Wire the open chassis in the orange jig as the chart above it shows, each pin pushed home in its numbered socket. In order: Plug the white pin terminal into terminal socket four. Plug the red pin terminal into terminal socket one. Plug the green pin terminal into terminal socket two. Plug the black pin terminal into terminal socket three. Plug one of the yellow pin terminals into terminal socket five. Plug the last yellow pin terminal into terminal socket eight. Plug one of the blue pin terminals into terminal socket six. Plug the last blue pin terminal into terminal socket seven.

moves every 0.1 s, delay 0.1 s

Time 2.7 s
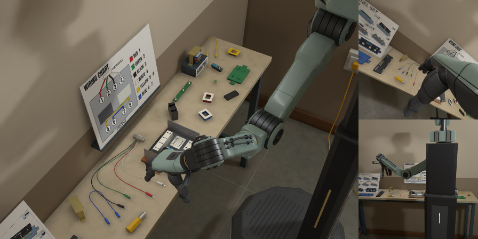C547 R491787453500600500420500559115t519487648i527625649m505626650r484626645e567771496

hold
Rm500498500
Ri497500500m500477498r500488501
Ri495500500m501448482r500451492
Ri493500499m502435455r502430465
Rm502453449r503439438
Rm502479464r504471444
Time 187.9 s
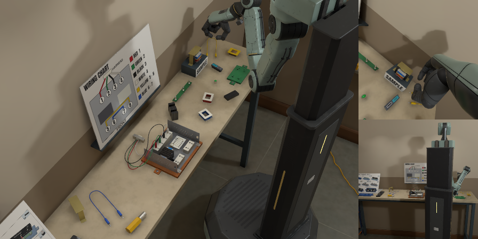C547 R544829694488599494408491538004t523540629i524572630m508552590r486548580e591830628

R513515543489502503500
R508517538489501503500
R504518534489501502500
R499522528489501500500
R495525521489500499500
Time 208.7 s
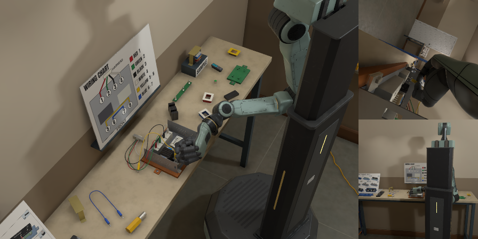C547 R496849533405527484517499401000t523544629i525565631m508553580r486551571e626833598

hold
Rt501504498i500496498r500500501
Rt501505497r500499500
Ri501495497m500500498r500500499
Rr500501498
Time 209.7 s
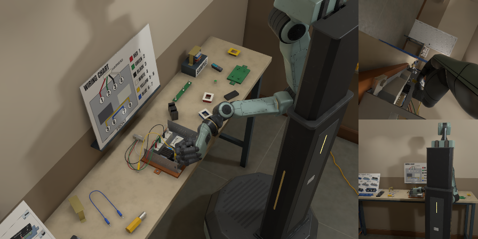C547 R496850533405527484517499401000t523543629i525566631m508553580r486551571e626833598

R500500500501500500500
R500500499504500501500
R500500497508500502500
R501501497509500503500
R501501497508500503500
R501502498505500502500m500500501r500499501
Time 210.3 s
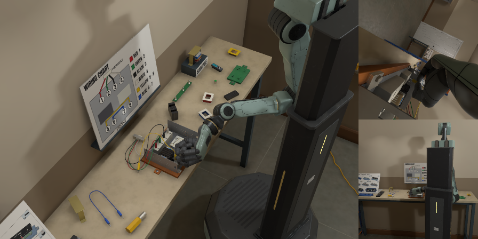C547 R496850532404525487516510402000t523543629i525566632m508553580r486551571e625833600

R500503500
R501504500
R500504500i501496498
R500504500t501505498i501495497m500500499r500501499
R500504500m500500497r500501498
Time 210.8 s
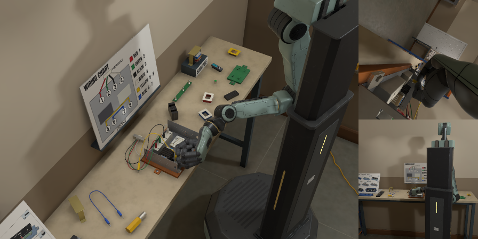C547 R497851532404525487516513402000t522543629i525566632m508553581r486550572e625833601

Rt501506497i501494496r500501497
Rt502507497i501493496m500501497r500501497
Rm500501498
hold
Rm500500499
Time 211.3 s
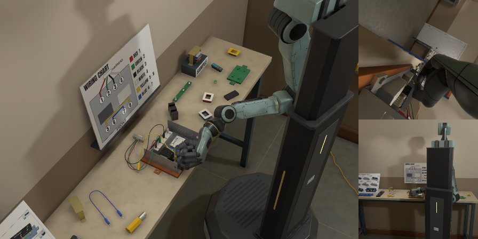C547 R497852532404525487516513402000t523543629i525566632m508554577r486551568e625833601

hold
hold
Rt501506497i501494497
hold
Rt500505497i501495497
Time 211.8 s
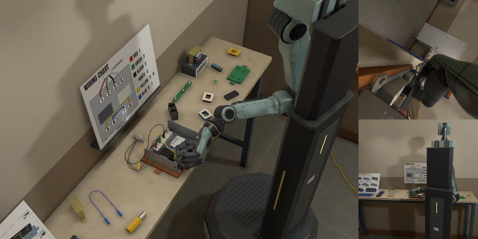C547 R497852532404525487516513402000t523543629i525566632m508554576r486551568e625833601

Rm500500501
Rt500504498i501495498r500500501
Rm500500502
Rt500505497i501494497m500500501
R499500500
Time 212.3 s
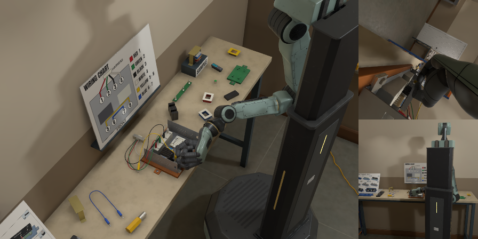C547 R497852532404525487516513402000t523543629i525566632m508554578r486551569e625833601

Rm500500499r500500499
R499501500
R499502500m500500498
R499503500t501506497i502493496
R500503500t501508497i502492495
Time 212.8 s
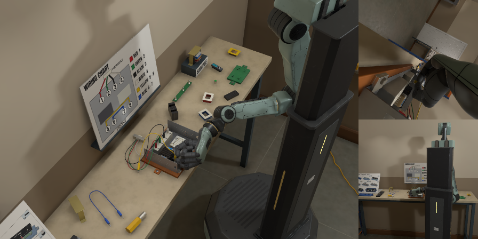C547 R496853532404525487516513402000t523543629i525566632m508554576r486551568e624833600

R500504500t501509496i502491494
Rt501509496i501490494
Rt502511495i502489493
hold
hold
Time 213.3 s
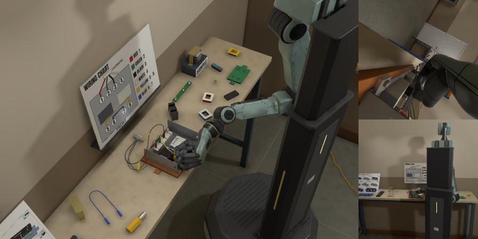C547 R496853531404525487516513402000t523544629i526566632m508554576r486551568e624833600

hold
Ri501488492
hold
hold
hold
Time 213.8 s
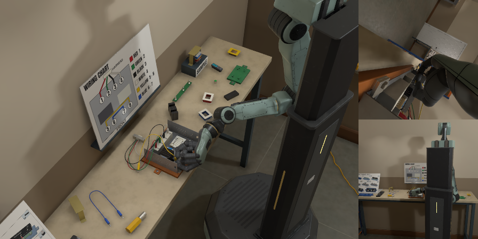C547 R496853531404525487516513402000t522546628i530566632m508554576r486551568e624833600

R500502503
hold
hold
hold
R500501503498500499500t503507496i497488492
R500500503495500498500t503506497i497488493
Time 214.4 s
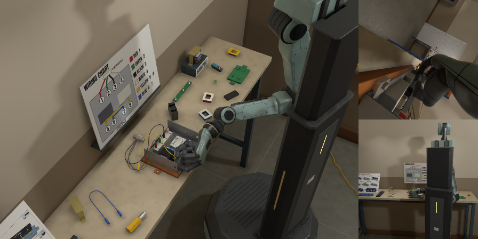C547 R496853531404525487516512402000t522546628i530567632m508554576r486551568e624833600

R500500503493500497500t504506497i499489493
R500499502492500497500t503506497i501492496
R501499501492499497500t501505497i501495497
R501499501493500498500
R500499501496500499500t499504498i501497498m500500502r500500501
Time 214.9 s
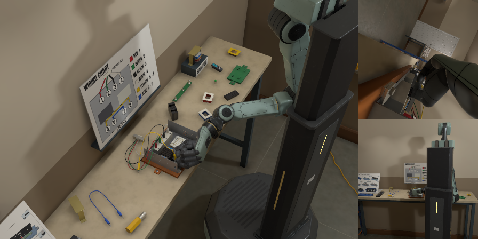C547 R497853532405528483517497401000t524543630i525565631m508554575r486551568e626833598

Rm500500503r500499502
Rm500499503
Rm500499503r500499502
hold
R500500500
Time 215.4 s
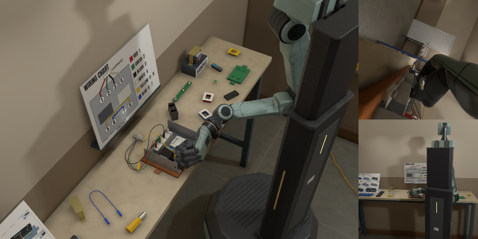C547 R497853532406528483517495402000t523543629i525565631m508553580r486550571e626833598

hold
hold
R500493500
R500486500
R501479500498500498500
R501474499497500495500
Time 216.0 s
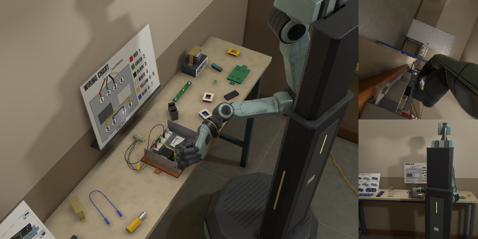C547 R497849532406528482517495402000t523543629i525565631m508553580r486550571e626833598

R502476498495501491500
R503480498493501487500
R504483498492501485500
R503485498492502484500
R502488498493502484500
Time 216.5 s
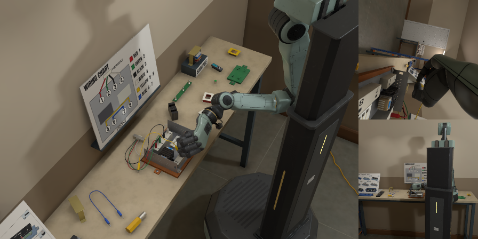C547 R499838531414546480512480403000t523543629i525565631m508553580r486550571e621834596

R501490497494502483500
R500492495494503483500
R499493493495503483500
R497494491496502482500
R494494489496502482500
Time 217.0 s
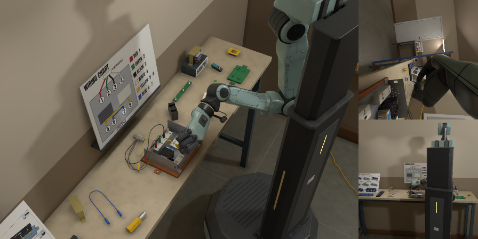C547 R500834528431569477499467406000t523543629i525565631m508553580r486550571e609837592

R492495486497502482500
R489495483498502482500
R487496480499502482500t500505497i500496498r500500501
R486498478500501482500
R486500478500501482500
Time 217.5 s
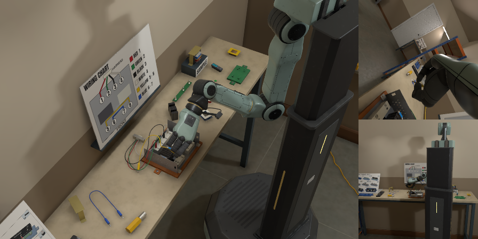C547 R495833519457587476483466407000t523543629i525566631m508553580r486550571e586838585

R485501478500502482500t501506497i501495497m500501499r500500499
R486504480500502482500m500501497r500501497
R487506481500501482500t501507497i501494497
R488508484500502482500t501507496m500500497
R489510486500502482500r500501499
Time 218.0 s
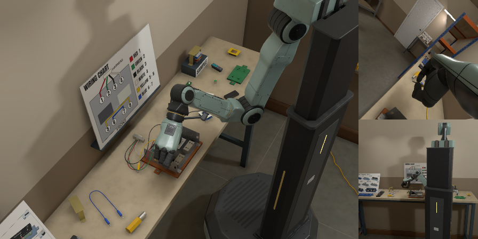C547 R489836508489597477470475408000t523543629i525566632m508554577r486551569e565833577

R490513489500503482500
R490514491499503483500i502493496
R492515492499503483500
R493516494499504483500
R493518495499504483500
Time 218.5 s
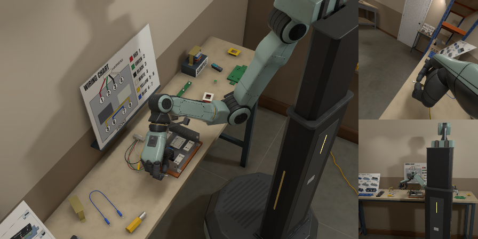C547 R485843502522595476458487410000t523544629i526566632m508554576r486552568e554828573

R494519496499504484500
R495519498500503486500t500506497i500493496m500501500r500500499
R497519499500503488500t500505498i500494497
R498519499499503492500t500506497i500493496
R499518500499502495500t501505498i501494497
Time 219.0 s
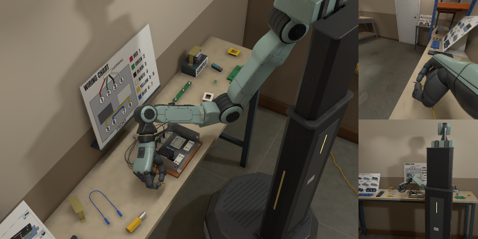C547 R483855500547584472450499413000t522543629i525566632m508554576r486552567e548825572

R500511500t501506497i501493496
R500503500i501494496
Rt501505498
Rt501503499i501496498m500499501r500499501
Rm500499503r500499503
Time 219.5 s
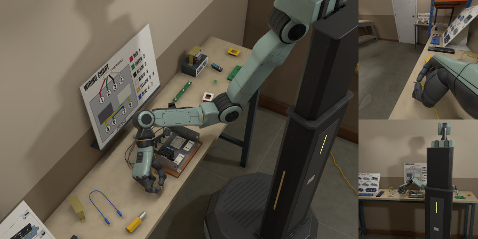C547 R483858500548583472449500414000t523543629i525566632m508554576r486552567e548825572

Ri501496498
Rm500500503r500499503
hold
hold
R500507500
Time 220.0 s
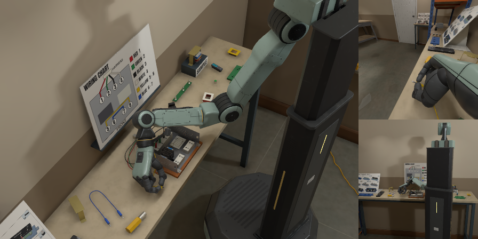C547 R483858500548583472449500414000t523543629i525565632m508553580r486550571e548825572

R500514500
R500516500
R500515500
R500512501
R501507501
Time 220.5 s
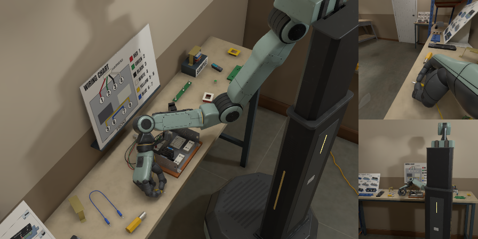C547 R483865500548583472450500414000t523543629i525565632m508554580r486550571e548825573

R500504500
R500503500
R500502500
hold
hold
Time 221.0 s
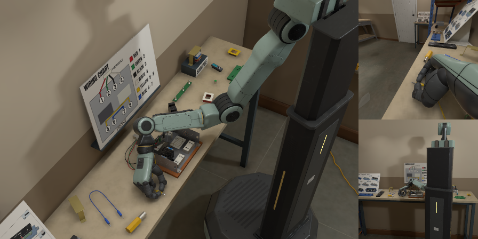C547 R483867500548583472450500414000t523543629i525565632m508554580r486550571e548825573

Rt500502499i500498499
Rt500500499i500499500
Rt500499500i500501500
Rt500499500
Rt500498501i500502500
Rt500496500i499506499m500499503r500499503
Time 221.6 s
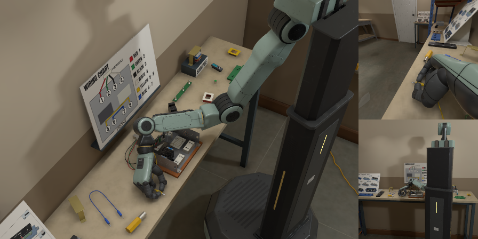C547 R483867500548583472449500414000t523542629i525567632m508553580r486550571e549825573

Rt500494500i499508499m500499506r500499505
Ri499508499m500500507r500499506
Rt499498500i499504500m500500506r500499505
hold
Rr500500502
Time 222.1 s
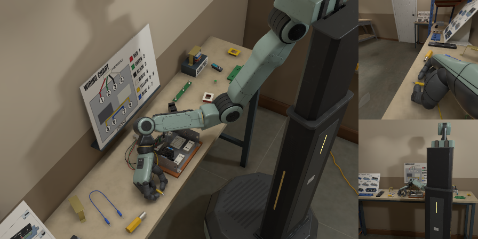C547 R483867500548583472449500414008t522537629i524575631m508553588r487548578e549825573

Rt500501500m500500501
R500498500r500500501
R500494500
R498492502501501501500
R493492505502502503500
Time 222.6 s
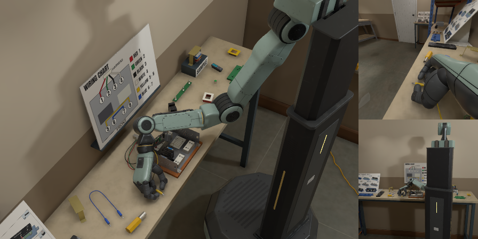C547 R483865501547584472449500414007t522538629i524575631m508552589r487548580e549825573

R490493508503502505500
R489493508504502506500
R490494508504502506500
R490494508504502506500
R492495507503502504500
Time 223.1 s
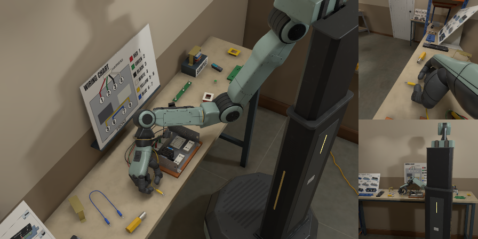C547 R476861505537590476445500416007t522538629i524575631m508552589r487548580e549825573

R496498503501501502500
hold
hold
hold
hold
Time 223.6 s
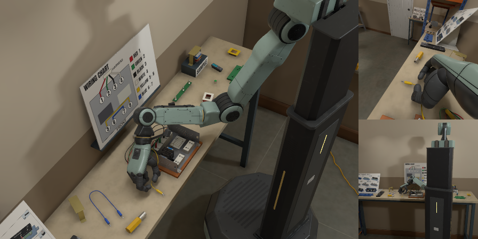C547 R475861506535591477445500417007t522538629i524575631m508552589r487548580e549825573

hold
hold
R503501498502499503500t500499500i500501500
R507503495503497505500
R508503493504497506500
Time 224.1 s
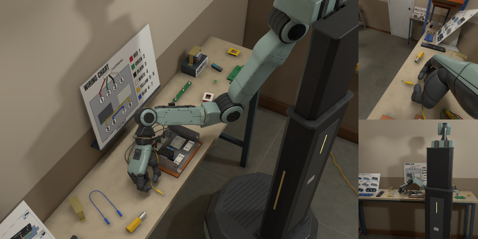C547 R477862505532592479446500416008t522537629i524576631m508552589r487548580e550826573

R507503493504497506500
R507504494504497506500
R507505494503497506500
R504505497
R501506499
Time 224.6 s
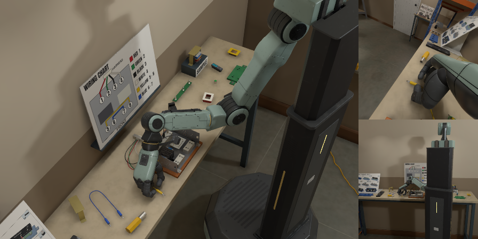C547 R480865502523596487451500413008t522537629i524576631m508552589r487548580e554828571

R499506500500500500500
R499505501
R500503501
hold
hold
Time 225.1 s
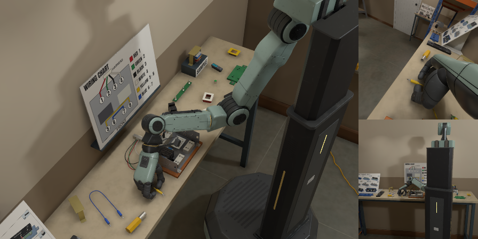C547 R479867503523596487451500413008t522537629i524576631m508552589r487548580e555828572

hold
Rt500503500i500496500
Rt500505500i501495500
Ri501495500
Ri501495500
Rt500502500i500495500
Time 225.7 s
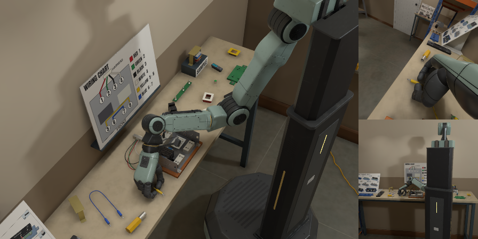C547 R479867503523596487451500413001t522541629i525570631m508552589r487548580e555828572

Rt500502500i500495500
Rt500503500i500495500
Rt500504500i501495500
Rt500505499
Rt500501499i500498499
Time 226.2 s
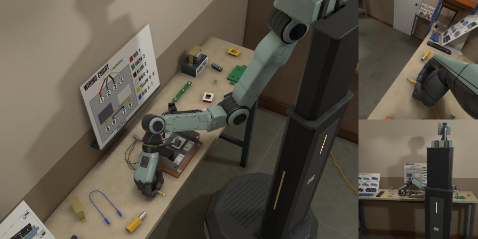C547 R479867503523596487451500413000t522544630i525565632m508552589r487548580e555828572

Rt501503497i501496497m500500499r500500498
Rt501505496i501494495m500500496r500500496
Rt501507496
Ri501494497m500500496r500500496
Rm500500496r500500497
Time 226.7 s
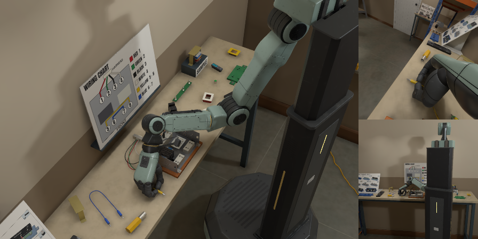C547 R479867503523596487451500413000t522543629i525565631m508553585r487548575e555828572

Rm500500496r500500497
Rm500500496r500501497
hold
Rm500500496r500501497
R500496500
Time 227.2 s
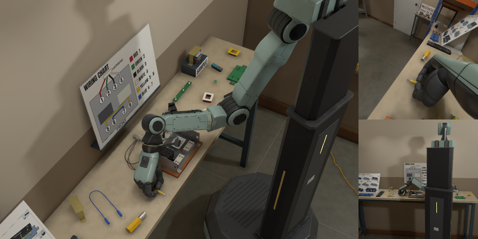C547 R479867503523596487451500413000t522543629i525565631m508553580r487549571e555828572

R500489500m500500497r500501497
R500481500500500501500m500501498
R499474501499499503500
R497470501498498507500r500502499
R495469502497498512500
